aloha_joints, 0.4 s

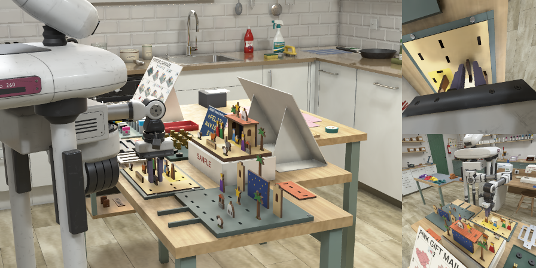R joints -96 97 86 114 82 91 86, 587 278 883, 0 0 -100, -97 24 0, 19. Torso joints 569. Base. Camera -355 -1253 1483, 57 78 -25, 81 -59 -1
[-1.683, 1.694, 1.500, 1.996, 1.424, 1.587, 1.499, 0.17, 0.569, 0.000, 0.000, 0.000]

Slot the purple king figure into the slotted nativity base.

[-1.684, 1.705, 1.483, 1.994, 1.408, 1.596, 1.500, 0.18, 0.569, 0.000, 0.000, 0.000]
